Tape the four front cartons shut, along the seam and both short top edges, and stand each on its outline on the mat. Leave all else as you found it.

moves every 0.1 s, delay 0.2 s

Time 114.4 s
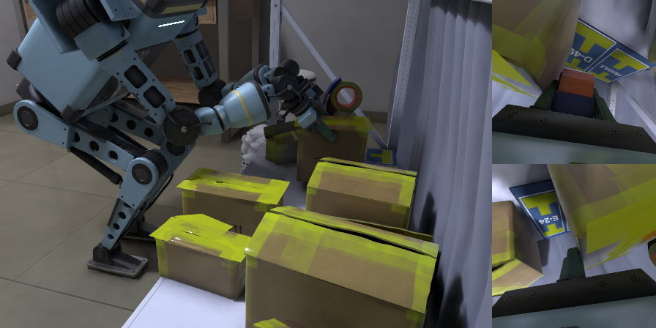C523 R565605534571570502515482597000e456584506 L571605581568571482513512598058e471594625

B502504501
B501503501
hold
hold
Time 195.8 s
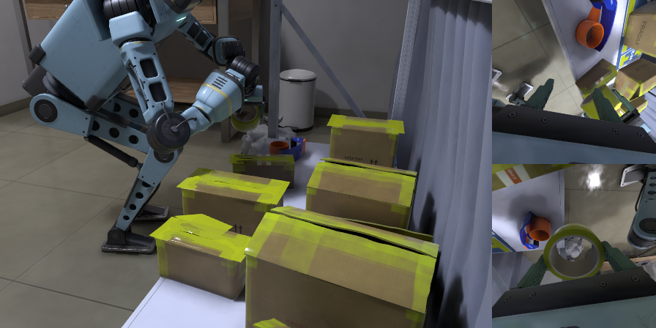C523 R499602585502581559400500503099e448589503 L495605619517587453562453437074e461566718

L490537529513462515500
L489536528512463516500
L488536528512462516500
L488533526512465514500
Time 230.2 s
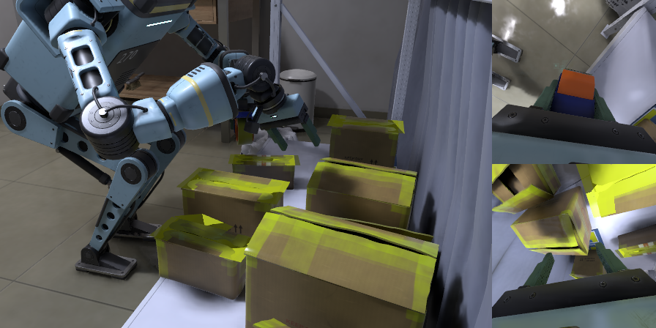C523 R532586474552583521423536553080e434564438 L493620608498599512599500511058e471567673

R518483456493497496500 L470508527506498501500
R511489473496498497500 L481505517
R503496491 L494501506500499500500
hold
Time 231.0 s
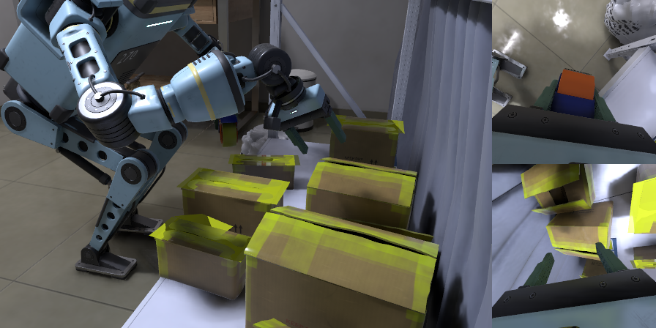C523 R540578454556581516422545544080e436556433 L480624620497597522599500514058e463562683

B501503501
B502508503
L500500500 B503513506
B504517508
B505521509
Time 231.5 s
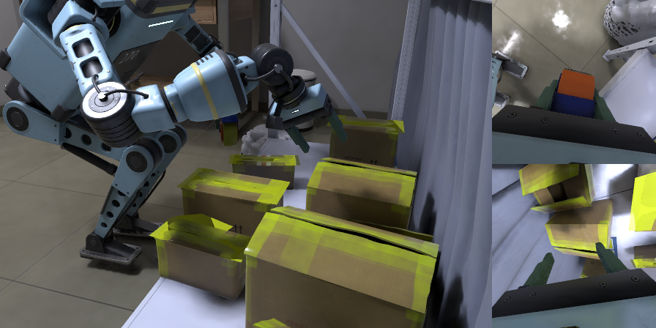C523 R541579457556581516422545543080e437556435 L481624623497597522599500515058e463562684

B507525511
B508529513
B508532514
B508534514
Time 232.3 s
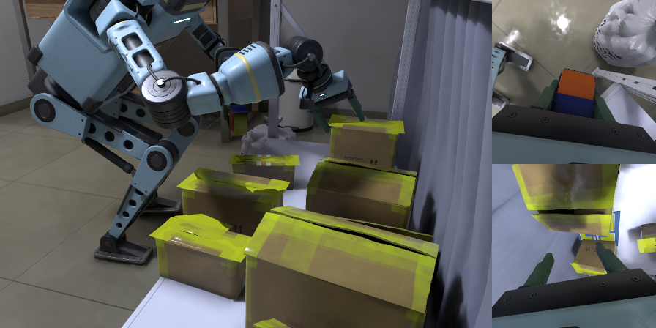C523 R561579493555581520419545537080e458556461 L487624654495597522598500522058e465562712

B508535515
B508532514
B507529513
B507526512
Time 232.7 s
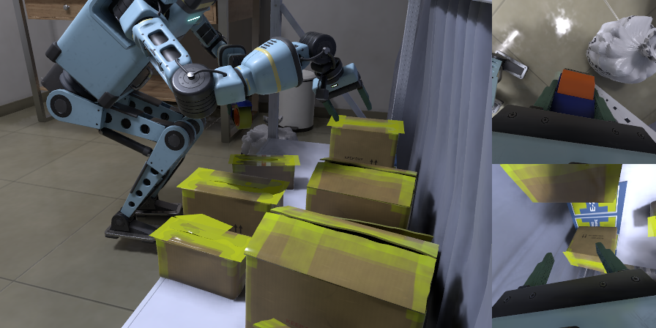C523 R571579516554581523417545533080e470556480 L490624673494598521596500527058e466562730

B506523510
B504518508
B503513506
B502508503
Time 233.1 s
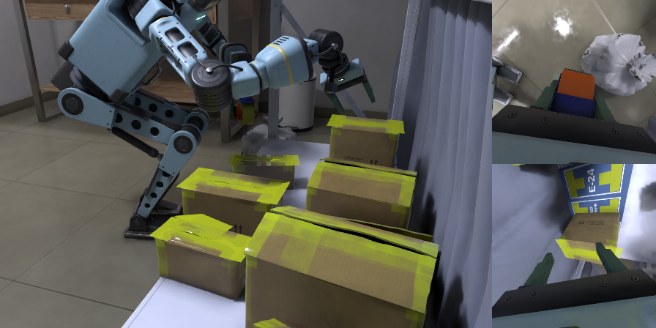C523 R578579532553581524416545530080e479556494 L492624687493598521595500530058e465562744

B501504501
hold
hold
hold
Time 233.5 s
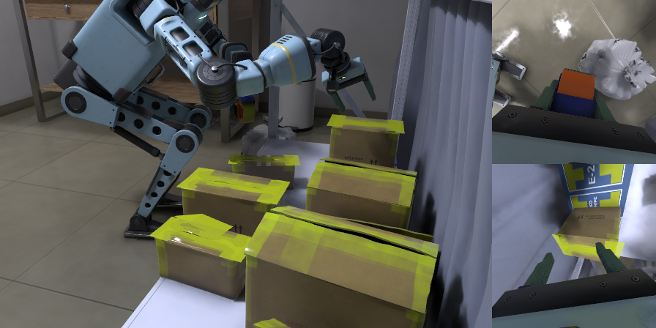C523 R580579537553581525416545530080e482556499 L492624691493597521595500531058e465562749

hold
hold
R500505500e501506501 L500504500e498507499
R500514500e502517501 L500512500e496518498
R500523501500500501500e502525500 L499520500e495527498
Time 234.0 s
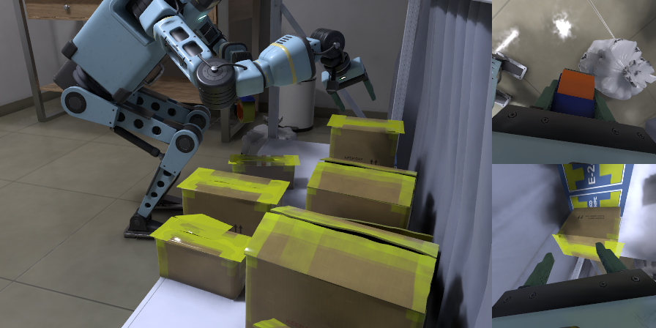C523 R580579537553581525416545530080e481556499 L492624690493597521595500531058e465562749

R501525500e502528500 L500524499e496529498
R501526499e501528500 L500526500e496529497
R500522500e501525498 L501522500500500500500e497525498
R500518500e501521498 L500518500e498522499
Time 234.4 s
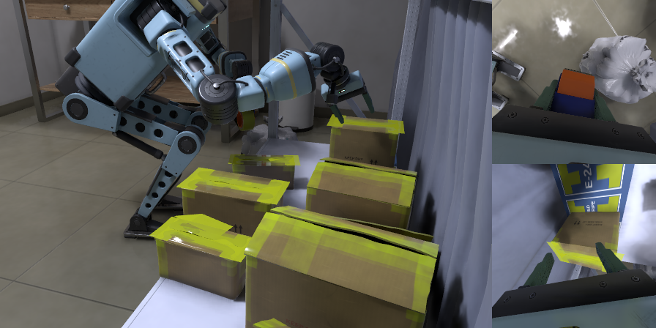C523 R580589537552582525416545530080e482566499 L492634690493597521595500531058e463573748

R500516500500500499500e500520498 L500517500e497521499
R499514500e500519498 L500515499e497520499
R499508500e501512498 L500508499e497514499
Le497506500
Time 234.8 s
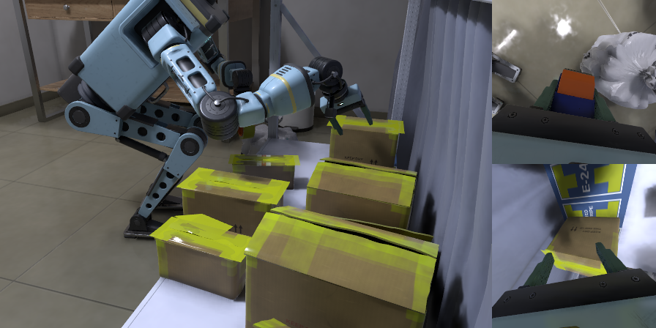C523 R580598537553581525416545530080e483576498 L492643691492597522595501531058e461583747

hold
hold
hold
R504517503
R508533506
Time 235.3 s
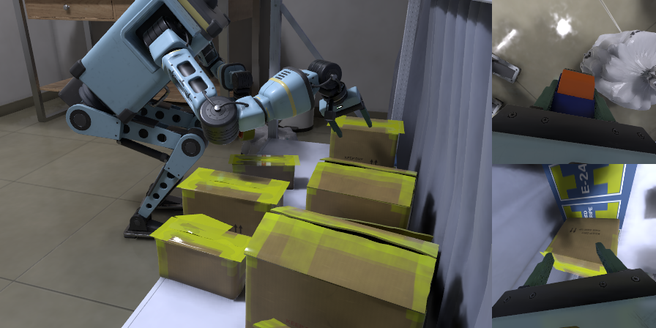C523 R580599537553581525416545530080e483579498 L492644690493597521595500531058e460587747

R509539507
R509537507499499500500
R509538507
R509537507
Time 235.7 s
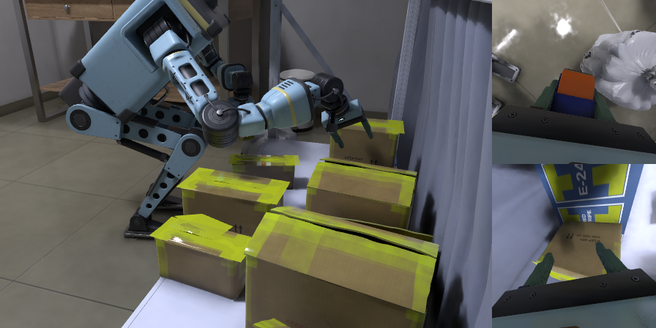C523 R583610539553581525416545530080e483583501 L492644690493597521595500531058e460587747

R508536507
R508532507
R507522510
R506510514
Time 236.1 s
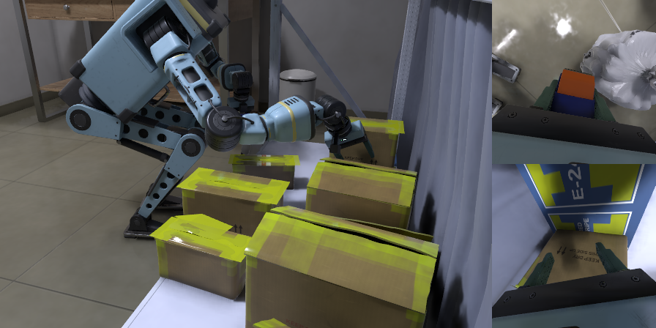C523 R587626542552582525415545529080e485588507 L492644690493597521595500531058e460587747

R507502518
R508500521
R509500523
R508500523
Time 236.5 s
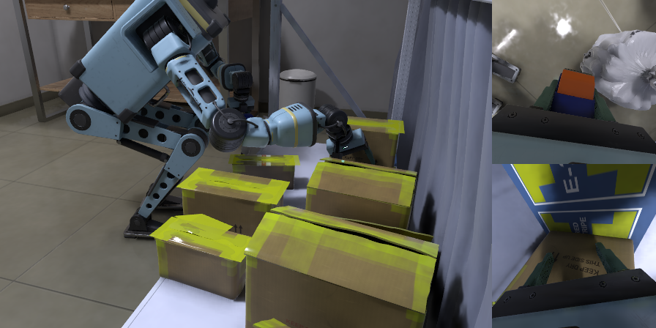C523 R590632548552581525416545529080e487590513 L492644690493597521595500531058e460587747

R508499523500499500500
R509499523
R508500523
R508500523
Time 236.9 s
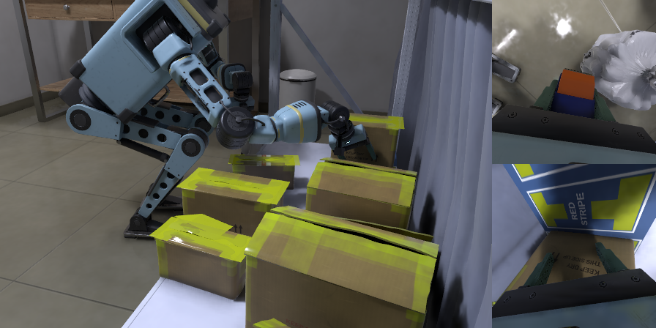C523 R594632558552581525416545528080e492591519 L492644690493597521595500531058e460587747

R508500522
R508500523
R509499523
R509500523
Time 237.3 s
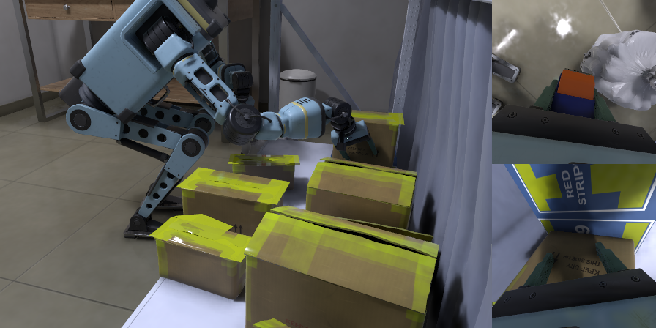C523 R598632568552581526415545528080e497591527 L492644690493597521595500531058e460587747

R508500522
R508499522
R508500522
R508500523
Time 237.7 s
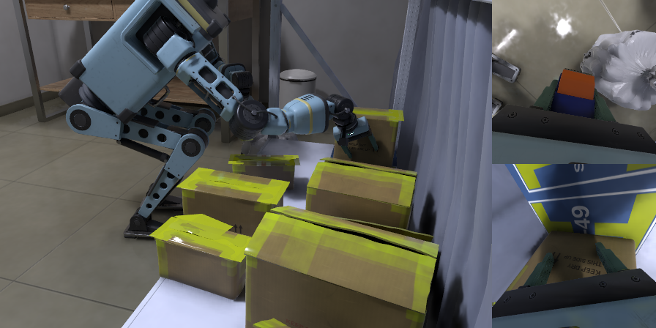C523 R601632578552581526415545528080e502590535 L492644690493597521595500531058e460587747

R508500522500499500500
R508499521
R506499517
R504500513
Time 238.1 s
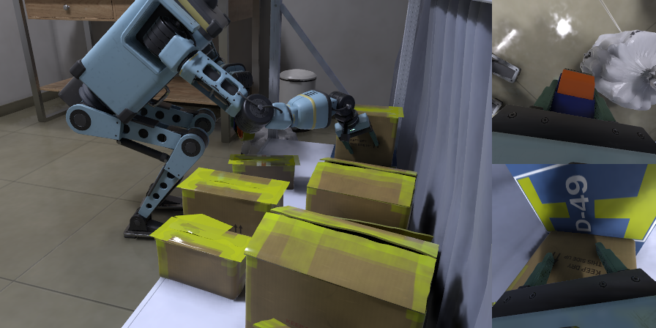C523 R605632588552581526415545528080e506587543 L492644690493597521595500531058e460587747

hold
R500498500
R496488488
R493477478
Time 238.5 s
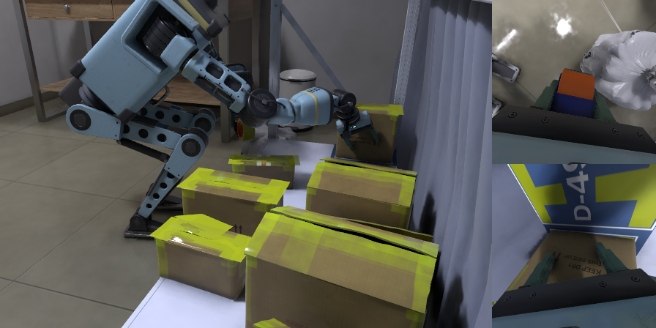C523 R607632593552581526415545528080e508585548 L492644690493597521595500531058e460587747

R493468477
R495465483
R498477491
R499493498
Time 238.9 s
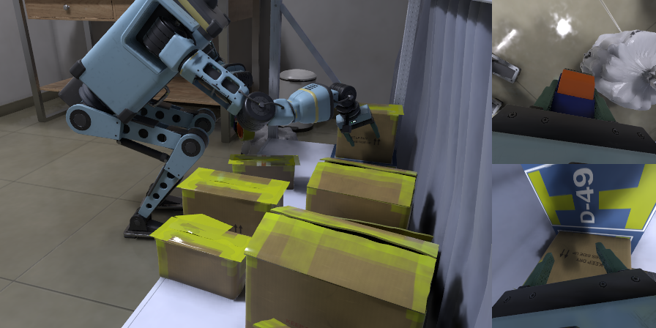C523 R605623586552581526415545528080e507586540 L492644690493597521595500531058e460587747

R500500500
hold
hold
hold
hold
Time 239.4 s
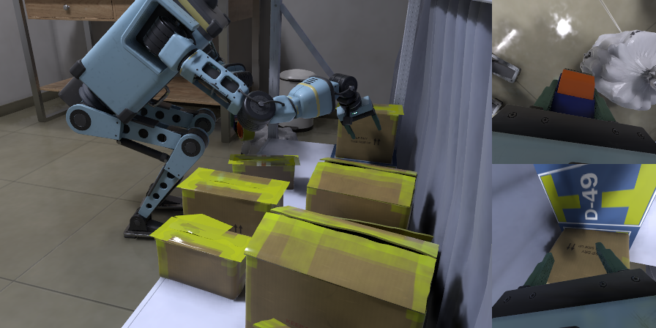C523 R604617584552581526415545528080e507584537 L492644690493597521595500531058e460587747

R500500499
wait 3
R477496492500502505500
R453492484500503511500
R444491480501503512500
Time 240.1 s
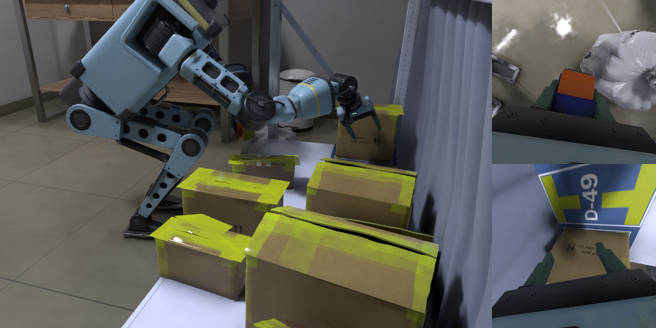C523 R604617583552581526415545528080e507584537 L492644690493597521595500531058e460587747

R444491481501503512500
R443491481501503513500e479504470
R443490482501502513500
R445490482501502512500
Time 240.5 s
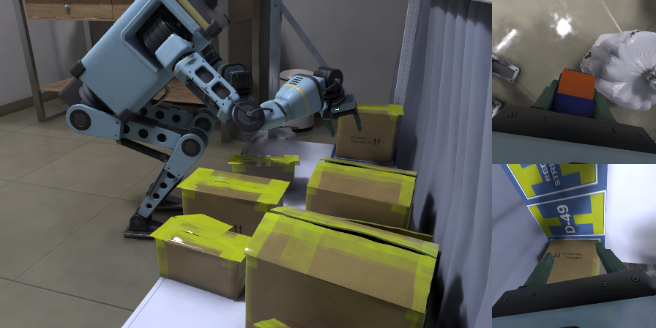C523 R582613576539589524411531532080e498589525 L492644690493597521595500531058e460587747

R450489484501501511500
R457487489501496508500
R464484495501492504476e489493481
R472480501501487500500e493490483
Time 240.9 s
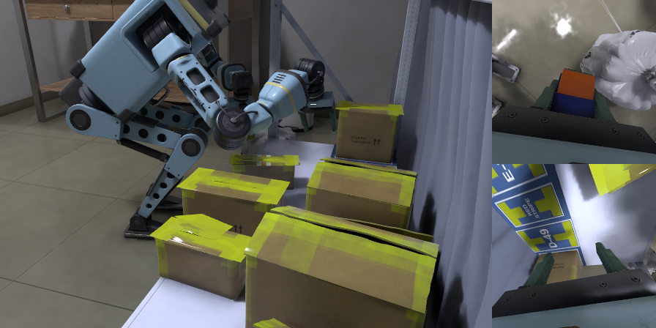C523 R558609568525594524408515535080e489590514 L492644690493597521595500531058e460587747

R480477506502481496500e498490488
R489474513503476492500
R495470518504472488500
R502466524505467484500
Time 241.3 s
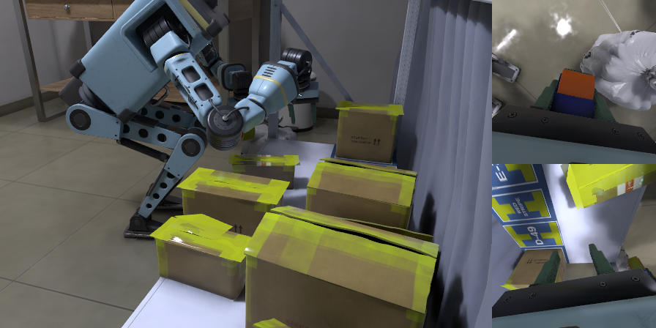C523 R545601568519593530403515517056e485587507 L492644690493597521595500531058e460587747

R508464528505462480500
R511465530505461479500
R512465531506462479500
R512464531506461479500
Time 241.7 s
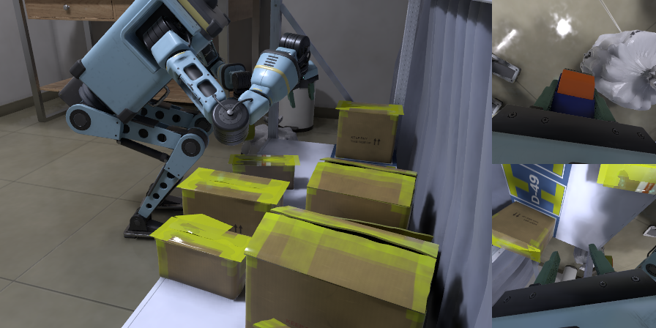C523 R546586578521586546412538470056e490583507 L492644690493597522595500531058e460587747

R512464531506461478500
R511465530506462478500
R509468528505464480500
R505480517503478487500
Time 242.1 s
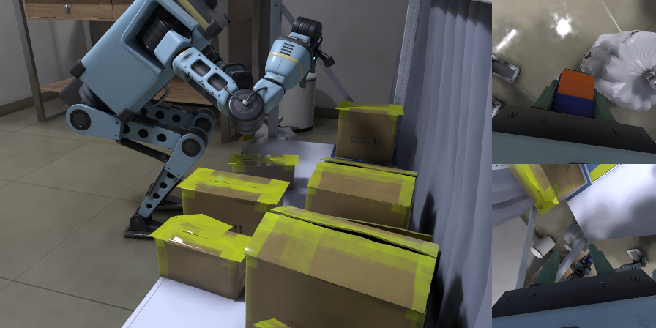C523 R551571592514576564459563434056e501577515 L492644690493597522595500531058e460587747

hold
R500500500
R500500500500500500500
R500500500
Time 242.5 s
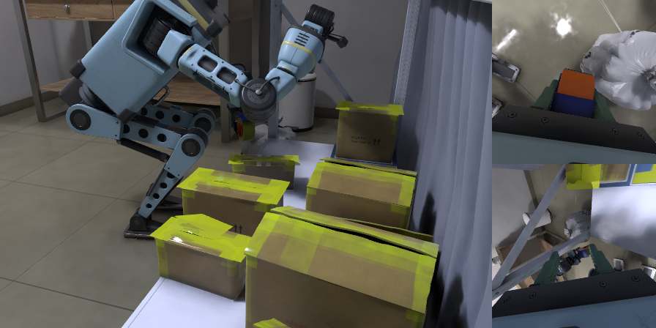C523 R554562600504571571496571430056e508573522 L492644690493597521595500531058e460587747

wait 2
B500498500
B499496500
B498493499
B498491498
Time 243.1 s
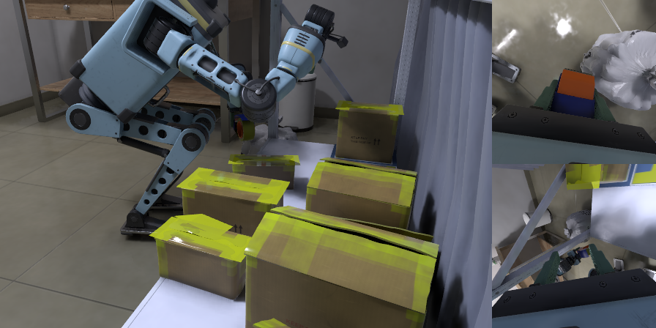C523 R554562599504571571496571429056e508573521 L492644690493597521595500531058e460587747

B498488498
B497486499
B496483499
B495480498
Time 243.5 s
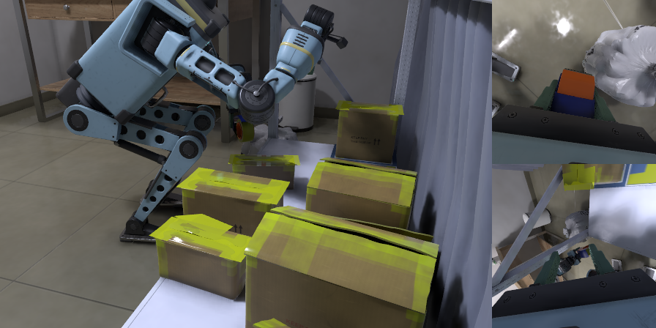C523 R553562595504571571495571429056e507573517 L491644686493597521595501531058e460587742

B495478497
B495476497
B494474497
B494473497
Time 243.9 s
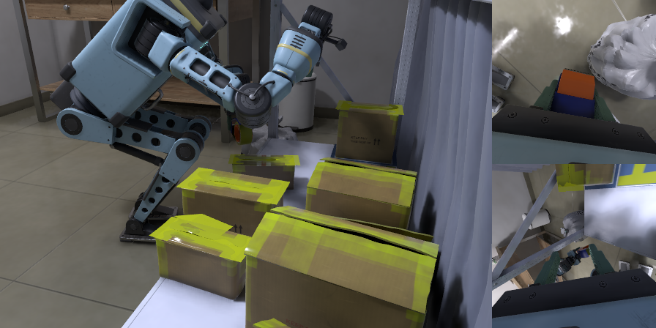C523 R550562586505571571495571430056e503573508 L489644677493597522595500530058e458587734

B493471496
B493468496
B493467496
B492465496
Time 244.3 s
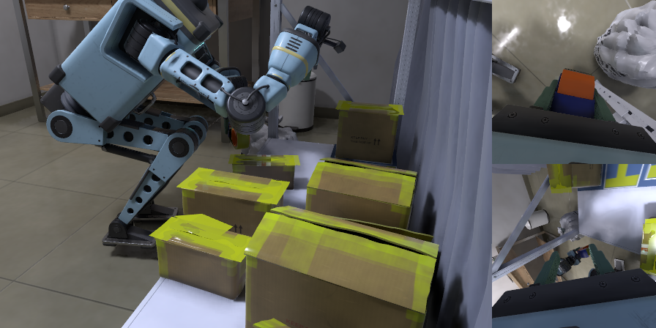C523 R546562572506571571494571430056e499573495 L486645664493597522596501529058e456587721

B492464496
B492463496
B492463496
B491462495
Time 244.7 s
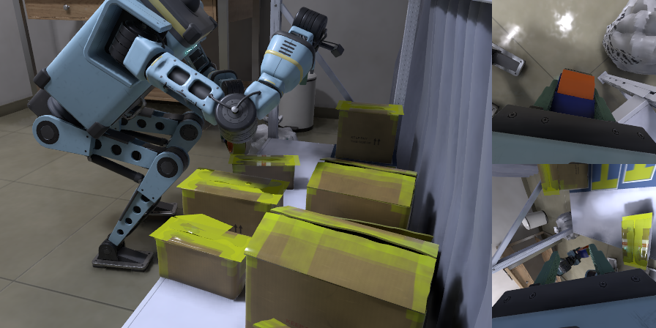C523 R541562555506571570493571430056e493573479 L483644648493597522596500528058e453587706

B491461495
B491461495
B491461496
B491461496
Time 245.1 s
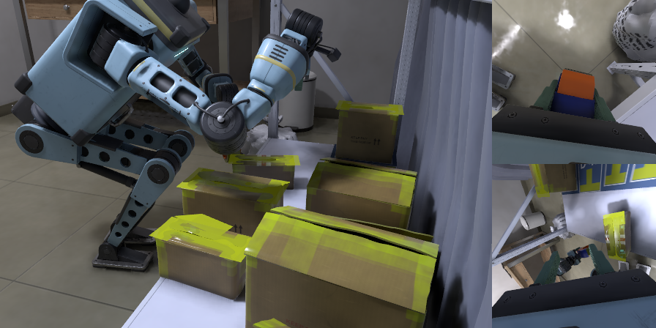C523 R535562537508571570492571430056e486573461 L478644631494597522596500527058e449587688

B491461496
B492462495
B492463495
B492463496
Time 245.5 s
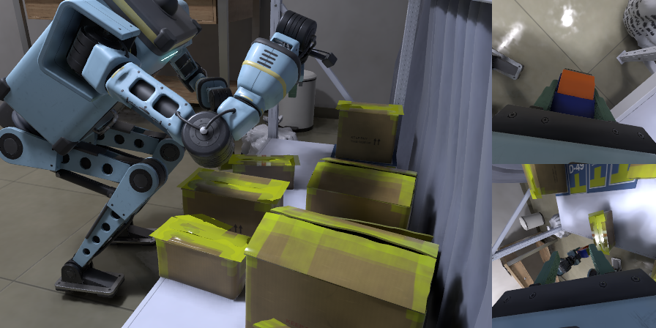C523 R529562518508571570491571430056e479573443 L473644612494597522597500525058e445587671

B492464496
B492465496
B492466496
B493468496
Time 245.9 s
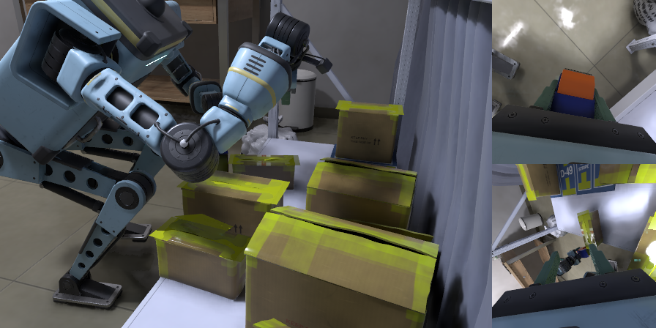C523 R523562500509571570491571430056e472573426 L469644595494597522597500524058e441587654

B493470496
B493472497
B494473497
B495475497
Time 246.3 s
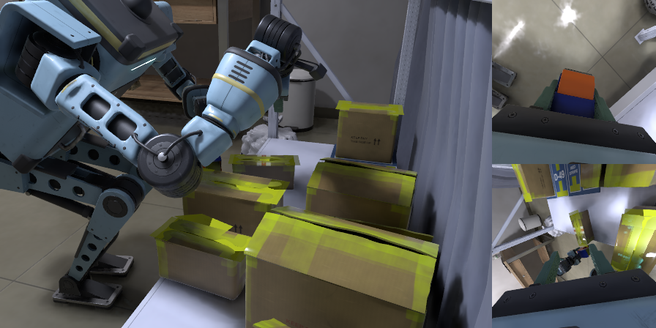C523 R518562485510571570490571430056e465573411 L464644580494597522597500523058e437587639

B495477497
B495480498
B496483498
B497485498
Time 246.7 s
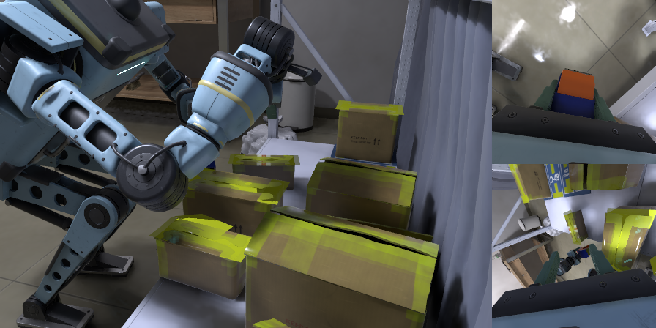C523 R513562473511571570489571430056e460573400 L461644569495597522598500522058e434587628

B497487498
B498490499
B499493499
B499495500
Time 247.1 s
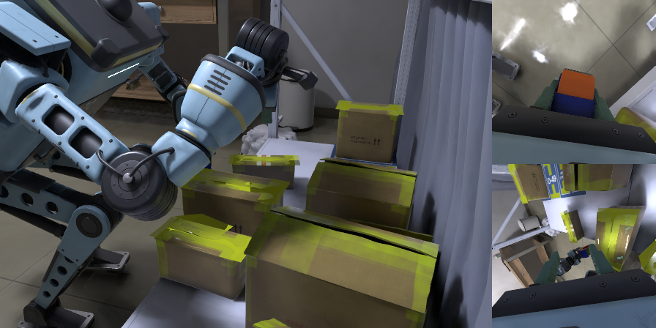C523 R510562465511571570489571430056e457573392 L458644562495597522598500521058e432587621

hold
hold
hold
hold
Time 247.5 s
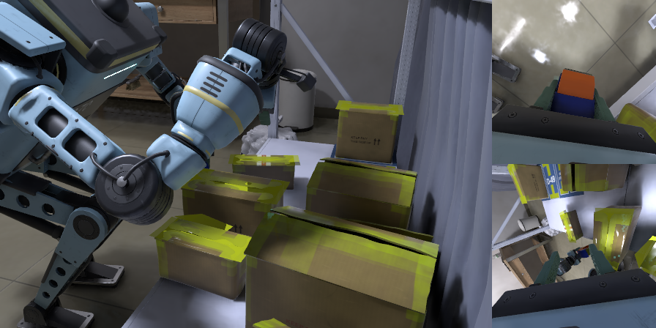C523 R509562463511571570489571430056e456573390 L457644559495597522598500521058e432587619

hold
R500501501 L507483485494491503500
R500502503 L514466469488481506500e523502490
R500503503 L517459462485478507500e533495491
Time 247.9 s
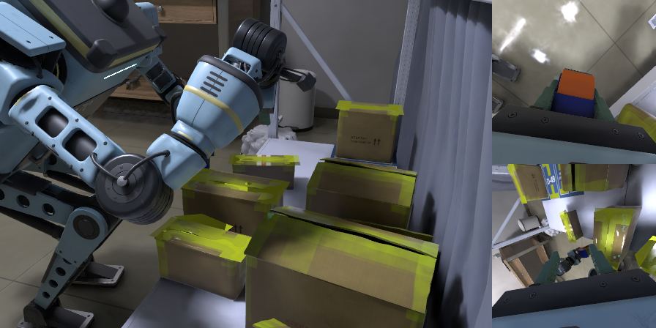C523 R509562463511571570489571430056e456573390 L458644559493597521597502523058e432587619

R500503503 L518459462485478507500e535489494
R500503503 L518461462485479507500e534486493
R500503503 L518462461486479507500e529492489
R500502503 L518464459486479507500e526496486
